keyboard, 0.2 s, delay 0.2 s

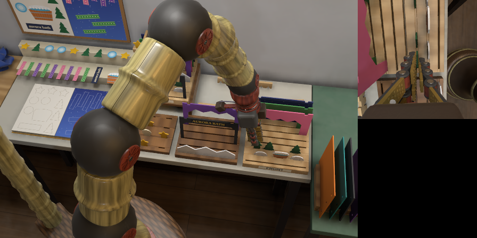R 170 1103 719, 20 98 -3, -19 0 -98, 2. Base. Camera 1172, -5 81 59, 100 6 0

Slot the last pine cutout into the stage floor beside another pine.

> d1 j2 x2
